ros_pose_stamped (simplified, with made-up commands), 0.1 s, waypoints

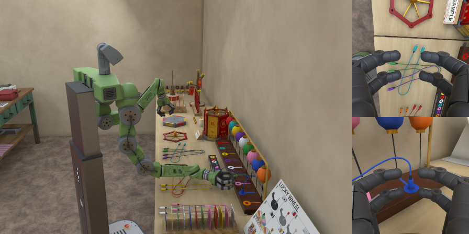R 541 -529 80, 46 -89 3, -89 -46 -2, 22, tips 18 -19 130, 18 18 130, -18 19 131, -18 -19 131. L 560 246 237, 29 3 -96, 87 -42 25, 28, tips 18 22 131, 18 -22 131, -18 -22 131, -18 22 131. Base. Camera -511 -1654 1019, 48 80 -34, 86 -52 0
right_pose: {position: {x: 0.5412, y: -0.5293, z: 0.0796}, orientation: {x: 0.593, y: -0.367, z: 0.616, w: 0.367}}
right_gripper: {position: 0.0215}
right_thumb: {thumb_x: 0.0182, thumb_y: -0.0191, thumb_z: 0.1303}
right_index: {index_x: 0.0184, index_y: 0.0184, index_z: 0.1304}
right_middle: {middle_x: -0.0184, middle_y: 0.0188, middle_z: 0.1306}
right_ring: {ring_x: -0.0184, ring_y: -0.0191, ring_z: 0.1309}
left_pose: {position: {x: 0.5601, y: 0.2461, z: 0.2369}, orientation: {x: 0.831, y: 0.536, z: 0.132, w: 0.067}}
left_gripper: {position: 0.0281}
left_thumb: {thumb_x: 0.0184, thumb_y: 0.0220, thumb_z: 0.1306}
left_index: {index_x: 0.0184, index_y: -0.0221, index_z: 0.1309}
left_middle: {middle_x: -0.0184, middle_y: -0.0221, middle_z: 0.1309}
left_ring: {ring_x: -0.0184, ring_y: 0.0221, ring_z: 0.1309}
base: {forward: 0.0000, left: 0.0000, turn_left: 0.000}

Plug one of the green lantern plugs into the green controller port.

right_pose: {position: {x: 0.5320, y: -0.5104, z: 0.1048}, orientation: {x: 0.592, y: -0.367, z: 0.617, w: 0.368}}
right_gripper: {position: 0.0214}
right_thumb: {thumb_x: 0.0184, thumb_y: -0.0188, thumb_z: 0.1307}
right_index: {index_x: 0.0184, index_y: 0.0192, index_z: 0.1305}
right_middle: {middle_x: -0.0184, middle_y: 0.0190, middle_z: 0.1306}
right_ring: {ring_x: -0.0184, ring_y: -0.0192, ring_z: 0.1311}
left_pose: {position: {x: 0.5603, y: 0.2466, z: 0.2365}, orientation: {x: 0.831, y: 0.536, z: 0.131, w: 0.068}}
left_gripper: {position: 0.0285}
left_thumb: {thumb_x: 0.0184, thumb_y: 0.0221, thumb_z: 0.1311}
left_index: {index_x: 0.0184, index_y: -0.0220, index_z: 0.1310}
left_middle: {middle_x: -0.0184, middle_y: -0.0220, middle_z: 0.1310}
left_ring: {ring_x: -0.0184, ring_y: 0.0219, ring_z: 0.1312}
base: {forward: 0.0000, left: 0.0003, turn_left: 0.000}
